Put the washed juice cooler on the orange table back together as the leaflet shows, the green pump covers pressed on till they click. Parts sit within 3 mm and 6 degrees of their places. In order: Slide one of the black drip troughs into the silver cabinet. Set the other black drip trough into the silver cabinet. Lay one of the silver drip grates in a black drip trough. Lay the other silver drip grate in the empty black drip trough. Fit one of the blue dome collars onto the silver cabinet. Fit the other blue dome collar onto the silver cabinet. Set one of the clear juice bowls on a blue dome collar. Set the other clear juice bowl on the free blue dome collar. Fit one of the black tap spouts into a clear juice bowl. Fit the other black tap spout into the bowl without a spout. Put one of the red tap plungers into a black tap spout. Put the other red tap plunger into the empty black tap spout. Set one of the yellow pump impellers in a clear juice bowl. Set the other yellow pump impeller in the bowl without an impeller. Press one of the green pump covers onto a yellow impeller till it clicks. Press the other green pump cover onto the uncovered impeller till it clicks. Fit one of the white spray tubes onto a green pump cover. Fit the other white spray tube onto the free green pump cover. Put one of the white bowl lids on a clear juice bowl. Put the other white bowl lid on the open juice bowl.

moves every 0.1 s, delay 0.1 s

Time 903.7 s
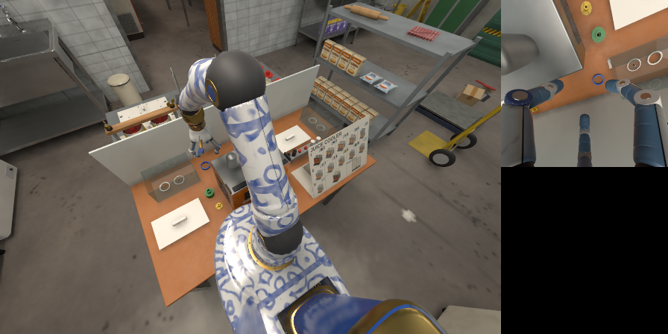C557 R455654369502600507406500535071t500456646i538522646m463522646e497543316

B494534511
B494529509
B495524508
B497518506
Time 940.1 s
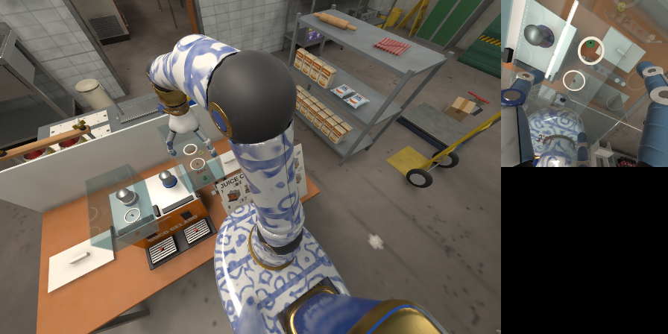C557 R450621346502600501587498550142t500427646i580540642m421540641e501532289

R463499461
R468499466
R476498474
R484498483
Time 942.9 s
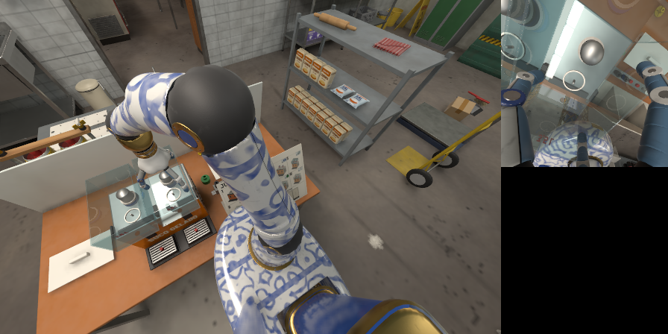C557 R430638325501600500587499550142t500427646i580540642m421540641e490536288

R500504500
hold
hold
Rt500491499i486498505m515497505
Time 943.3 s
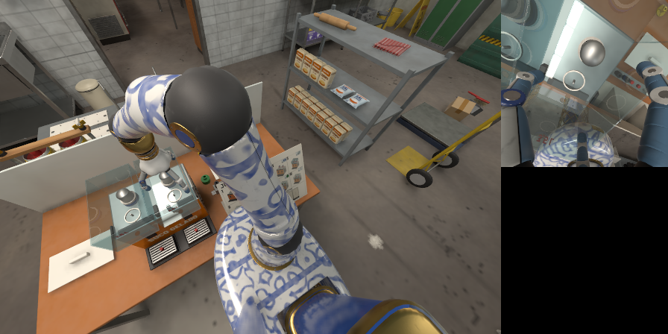C557 R430640325501600500587499550142t500427646i580540642m421540641e489536289

Rt500503501i481495505m519495505
Rt500507501i478494505m522493505
Ri486494502m509497502
R500501500t500505500i494497500m506497500
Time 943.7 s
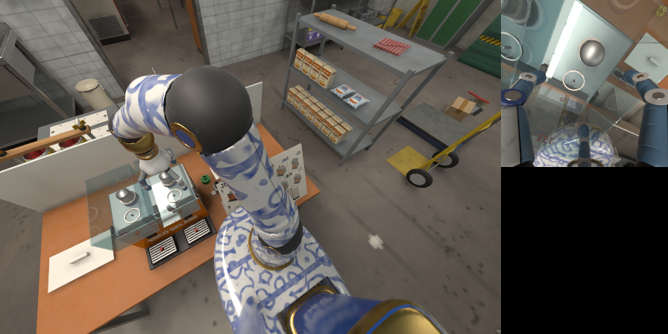C557 R429639325501600500587499550123t500431647i560535646m440534646e489536289

Rt500500501i499499500m502499500
Rt500506502i483490501m519489501
R501500500t500496499i499500500m501500500
Rt500501499
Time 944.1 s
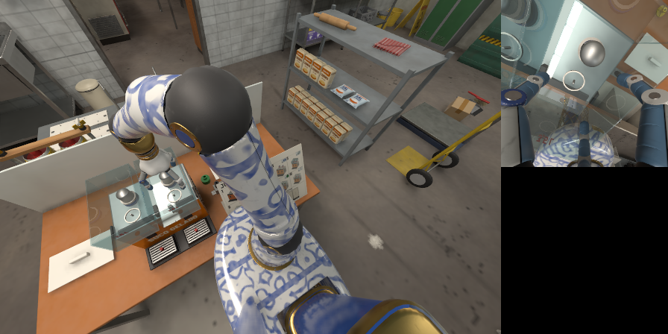C557 R429640325501600500587499550103t500435648i550529647m450528647e489536289

hold
R500500500
hold
hold
R500487500t500507500i495497500m505497500
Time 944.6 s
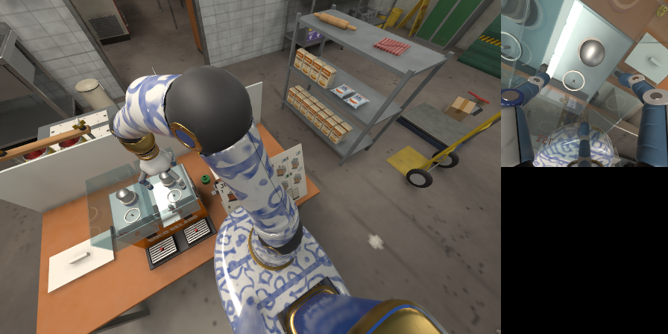C557 R430640325501600500587499550113t500435647i556532647m444532646e489536289

R501474500500498500500t500512500i490494500m510494500
R505464504499490500500t500512500i490494500m511494500
R511461511497481500500i490494500m511494500
R523468523495474501500t500504500i490494500m511494500
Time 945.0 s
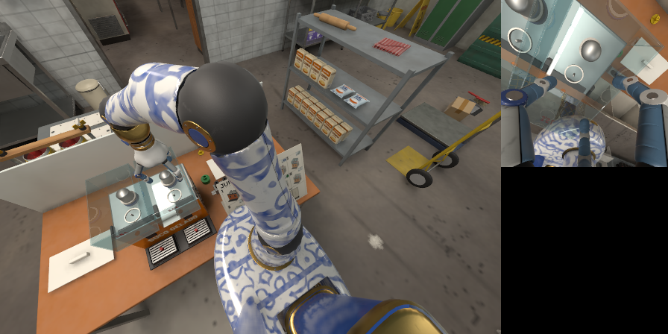C557 R431628326500600499581500559091t500447647i546527647m454527646e494534288

R534480533495470502500t500503500i490494500m510494500
R540494538495468502500t500505500i490494500m510494500
R540507538496469502500t500508500i490494500m510494500
R532524532496469503500t500512500i490494500m510494500
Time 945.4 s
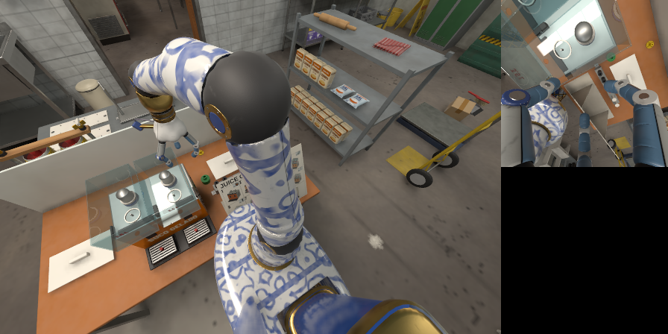C557 R446621340499600491546508588069t500452647i535520647m466520647e500533290

R524537524495467504500t500512500i489494500m510494500
R518548517495467505500t500512500i496498500m504497500
R514553513496468506500t500513500i495497500m504497500
R510556510497468507500t500504499i495497499m505497499
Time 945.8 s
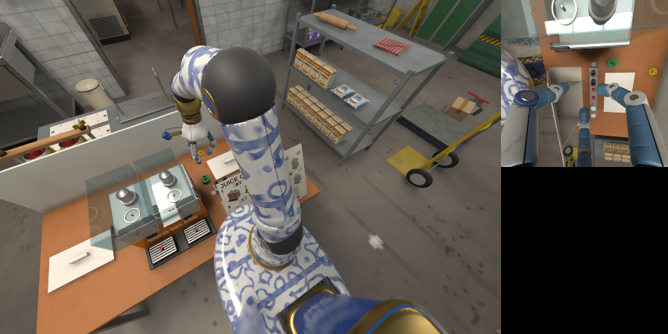C557 R456639349498598482499518598044t500467647i525515647m475514647e497536300

R507558508497469507500t500512496i482489493m518490493
R505559505497470508500t500502500i499499500m501500500
R504559503497471508500t500510497i492495496m508496496
R503557502497473508500t500499502i507504503m493504503
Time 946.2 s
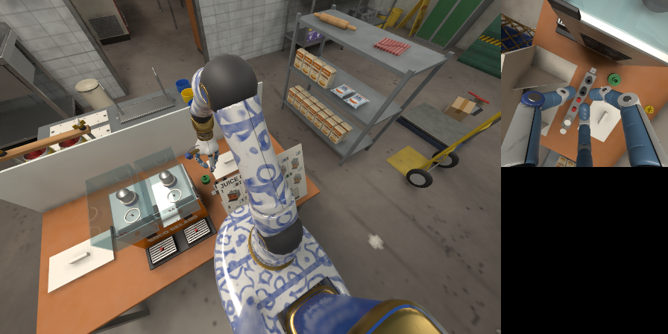C557 R459665352497597475452521585024t500476645i516509644m484509644e492546316

R502553501497476508500
R501541500498482507500t500496502i507504503
R500527500499488505500
R500514500500493503500
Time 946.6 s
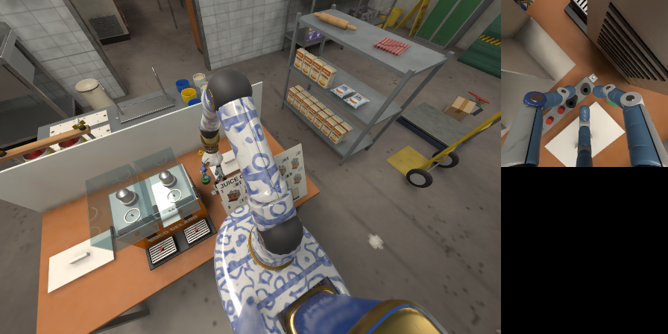C557 R460686352496595469426518564032t500476647i521512646m479512646e490559332

R500504500
hold
hold
R500509500501501500500
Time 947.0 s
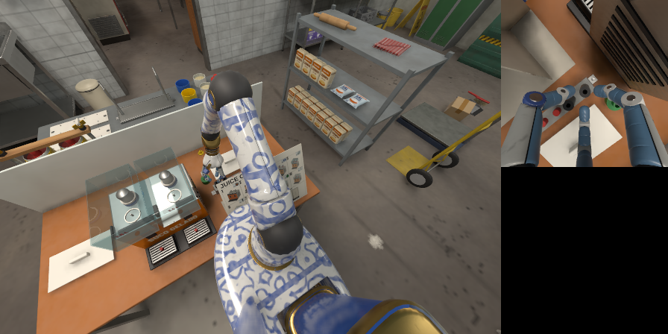C557 R460688352496595469423517561033t500475647i522512647m479512646e490562334

R499519500
R499522500
R500521500
R501517500
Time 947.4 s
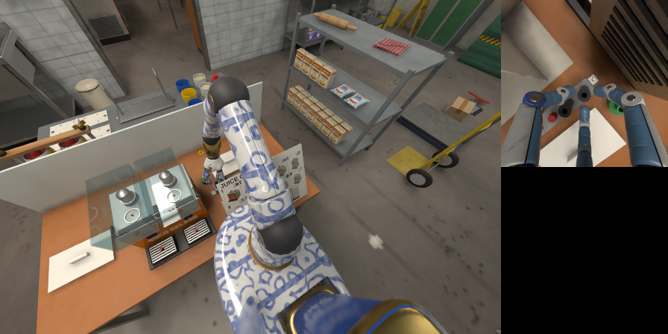C557 R459696352496595469423517562033t500475647i522512647m479512646e489566337

R500512500
R500507500
hold
hold
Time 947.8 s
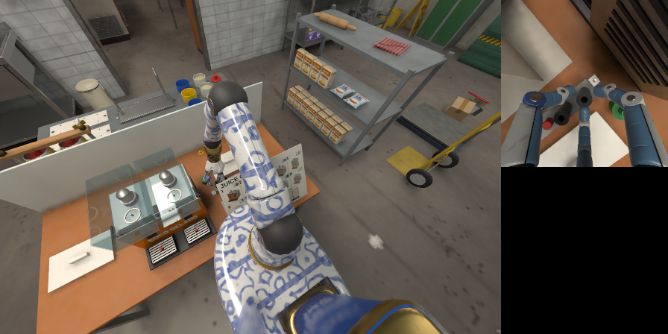C557 R460700352496595469423516562033t500475647i522512647m479512646e488570340

hold
Rt500505500i496498500m504498500
hold
Rt500505500i495498500m504498500
Rt500505500i495498500m504498500
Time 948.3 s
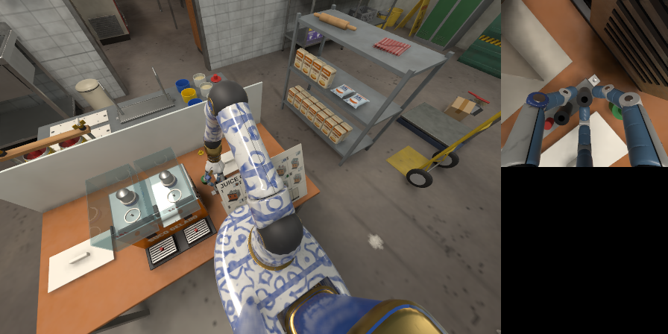C557 R460700352496595469423516562026t500479647i519511647m482511646e488570340

Rt500505500i496497500m504498500
Rt500503500i496497500m504498500
Rt500503498i496498498m503498498
Rt500506497i492495496m507496496
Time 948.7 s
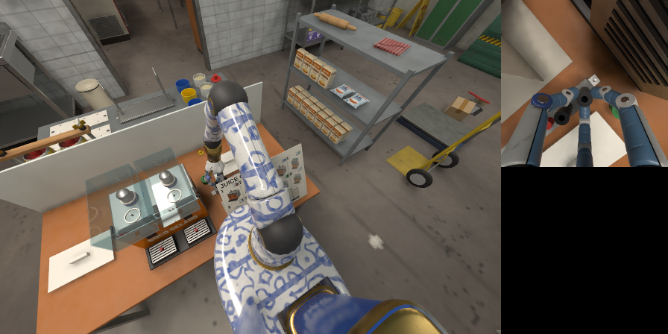C557 R460700352496595469423516562020t500482647i516509648m484510647e488570340

Rt500509495i489493493m511493494
hold
R500493500m510494495
R500482500i491494495
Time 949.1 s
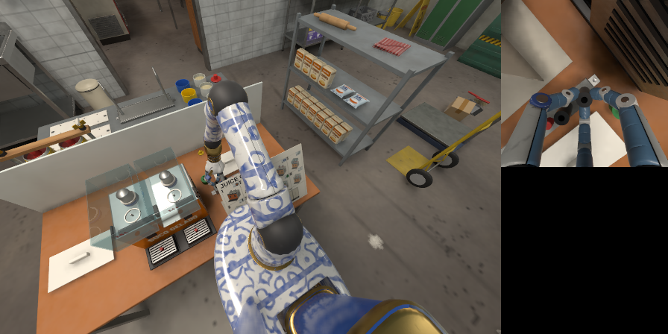C557 R460700352496595469423516562018t500483646i514509646m485509646e488570340

R500474500
R500470500
R500463501500499500500
R500454500500497500500
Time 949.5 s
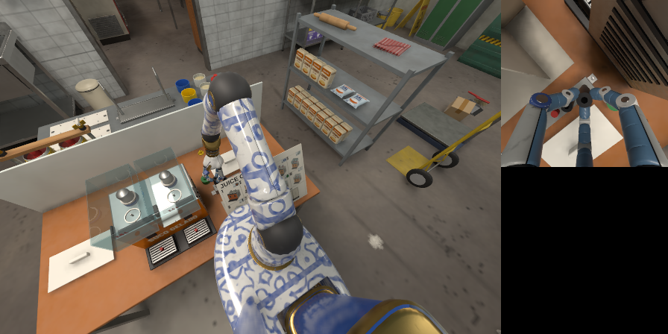C557 R459688352496595470423516562018t500483646i514509646m485509646e490563335

R500448499499495499500
R499444500499494499500
R498443500499494499500
R497442498499494499500
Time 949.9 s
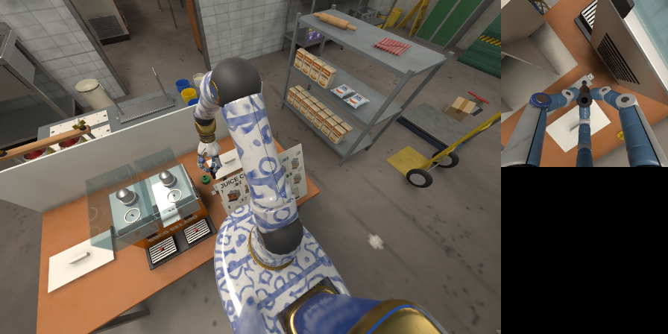C557 R459665353498595470419516556018t500483646i514509646m485509646e494550325

R495442496499493499500
R494442494498493499500
R491443491498493499500
R488445488498493499500
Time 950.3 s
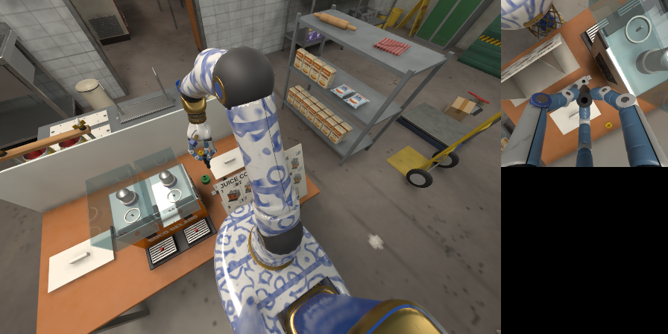C557 R457639351502595469414517548018t500483646i514509646m485509646e498542314

R484448484498492499500
R480450479498492499500
R475455474498492500500
R470461470498492500500
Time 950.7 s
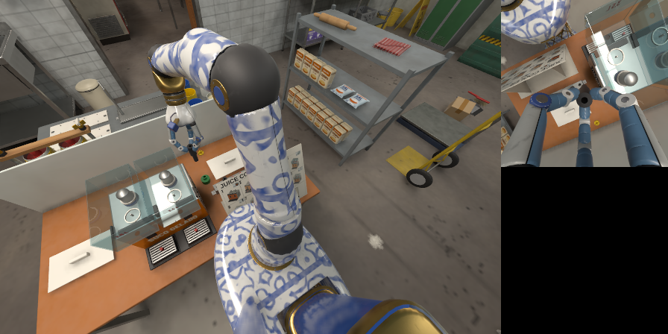C557 R450616343506595468409519538018t500483646i514509646m485509646e499538305

R466470465498492499500
R463479461498492499500
R461487460498493500500
R460494459498494500500t500508497i491493496m509493495
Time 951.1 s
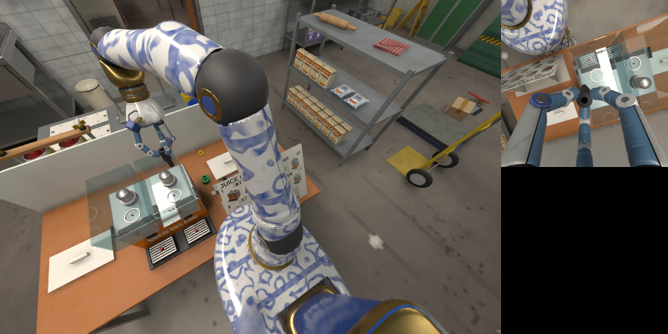C557 R435604327511594468406520526018t500483646i514509646m485509646e495537302

R460501458498494500500
R460506458497493500500
R461511460497493500500
R462518461498494501500
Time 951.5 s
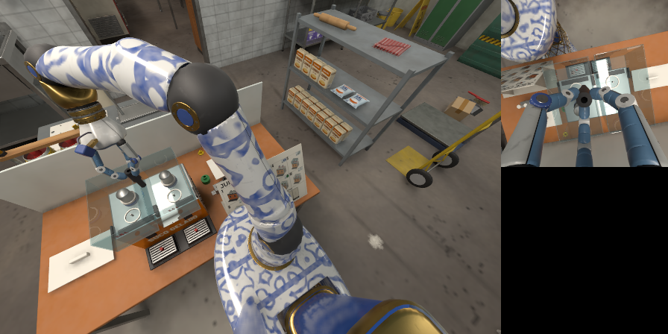C557 R417605309515593466404522516018t500483646i514509646m485508646e485541301

R465527463498493501500
R470535468498493501500
R475542476497493501500
R483547484497493501500
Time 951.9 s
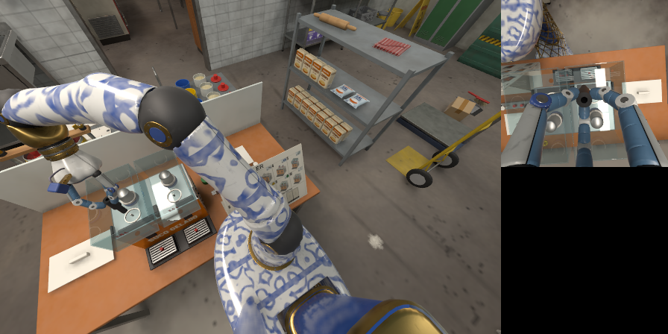C557 R403618294519592466403522505018t500483646i514509646m485508646e471549301

R490544491498495501500
R496534496499497501500i492493495
R499521499500498501500
hold
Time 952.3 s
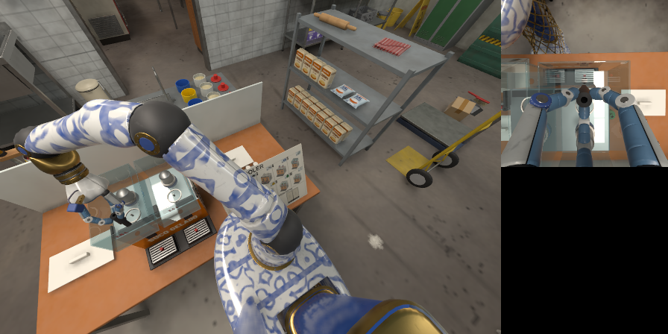C557 R399635290522591465403522497018t500483647i514509646m485508646e463557302

R500501501500500500500
hold
R500500500
hold
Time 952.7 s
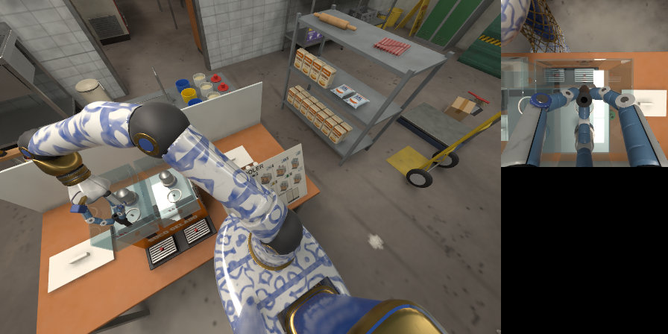C557 R399636291522591465403522497018t500482647i514509646m485508646e463557303

hold
R501500499
hold
hold
hold
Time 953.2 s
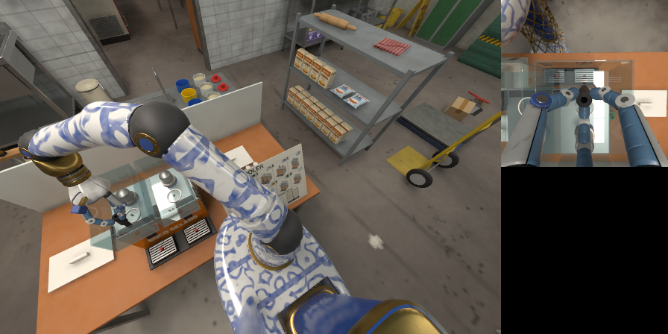C557 R399636290522591465403522497018t500482647i514509646m485508646e463557303

R502508496499500500500
R505516492
R506518490498500499500
R505516490
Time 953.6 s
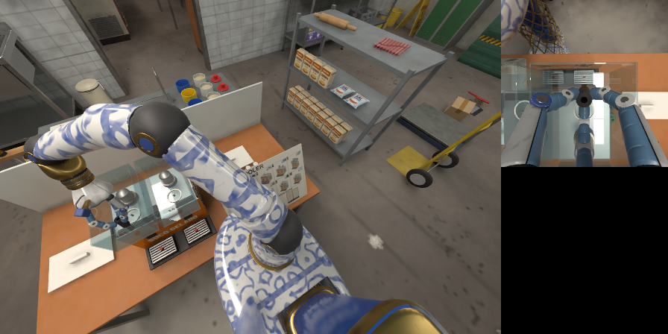C557 R400640288522591464403522496018t500482647i514509646m485508646e463557303

R503511495
R502505498
R500502500
R500502501i493492495m510494495
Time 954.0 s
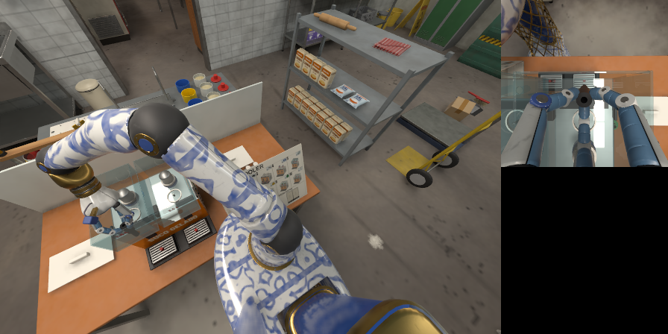C557 R401645286523590463403523496018t500482647i514509646m485508646e462558303

hold
R499501502
R498501502
R498500502
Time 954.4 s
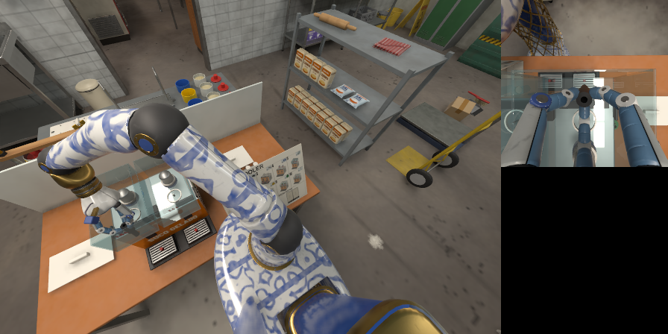C557 R401646286523590463403523496018t500482647i515508646m485508646e462558303

R499500503
R499500502
R501500498503500502500
R503501495506500504500i491494495m508494495
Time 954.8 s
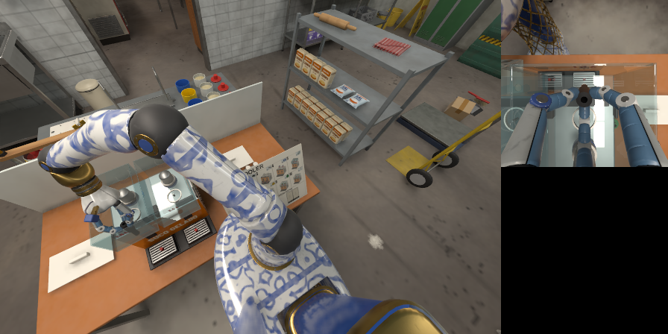C557 R401646287523590463403523496018t500482647i515508646m485508646e462559304

R504500494508500505500
R504501494507500504500
R503505495505500503500
R501508497
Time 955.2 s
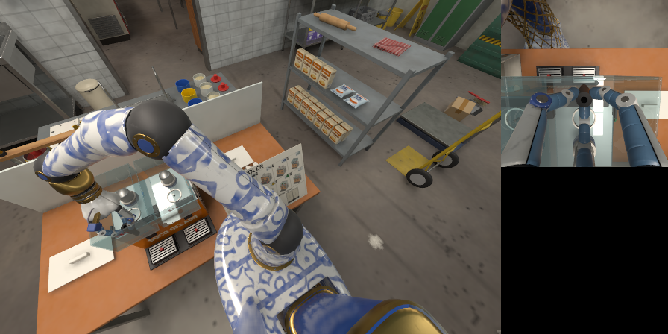C557 R402647285517594472402517498018t500482647i515508646m485508646e465554299

R501510499502500501500
R501511499
R501511499502500501500
R501510499
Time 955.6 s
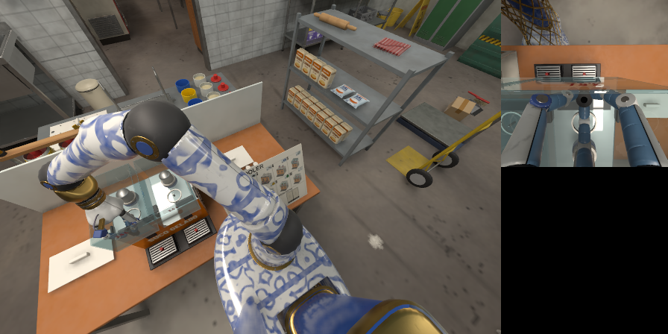C557 R402651284516596475401516498018t500482647i515508646m485508646e465553298

R501506499
hold
hold
Rt500507497i494495497m506495497
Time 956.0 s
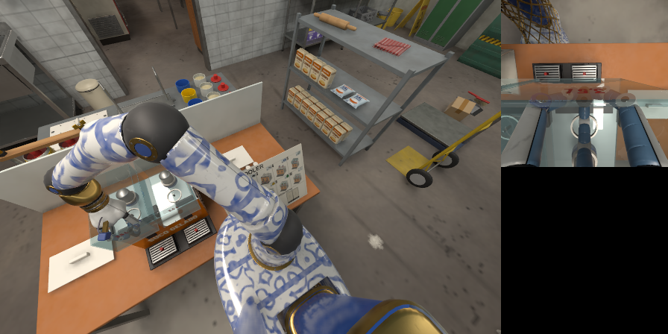C557 R403654284515596476401515499018t500482647i515508646m485508646e464554298

Rt500502499i498498499m502498499
Rt500499500i501500500m499500500
Rt500499500i501501500m499501500
Rt500498500i501501500m498501500
Rt500498500i502501500m498501500
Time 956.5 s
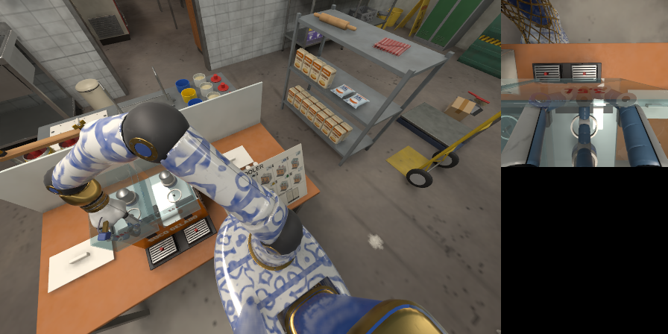C557 R403654284515596476401515499021t500481647i516509646m484509646e464554298

Rt500497500i503501500m497502500
Rt500497500m498501500
Ri502501500
Ri501501500m499501501
Ri501501500
